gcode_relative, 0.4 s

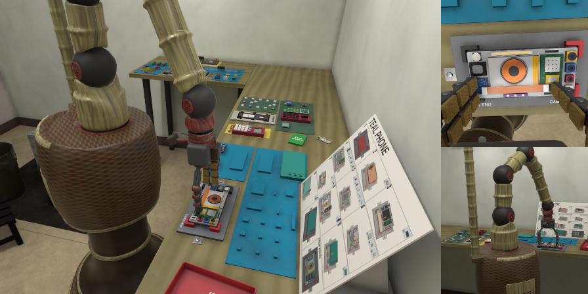R 216 -400 36, 3 -3 -100, -67 -74 0, 109. Camera -65 -991 577, 42 75 -51, 88 -48 2

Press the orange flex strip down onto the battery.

G91 G1 X-0.2 Y1.0 Z7.6
